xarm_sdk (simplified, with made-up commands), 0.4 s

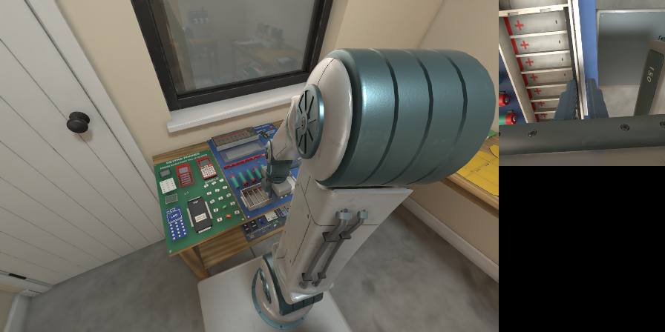R 312 -94 31, 0 -1 -100, -100 -7 0, 13. Base. Camera -3 121 586, 64 -25 -72, -37 -93 0
arm.set_servo_cartesian([312.3, -94.0, 31.1, -179.8, -0.3, -85.8])
arm.set_gripper_position(100)
base.move(0.0, 0.0, 0.0)

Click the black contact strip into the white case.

arm.set_servo_cartesian([318.4, -92.1, 47.3, -180.1, -0.4, -85.7])
arm.set_gripper_position(102)
base.move(-0.2, 0.0, 0.0)
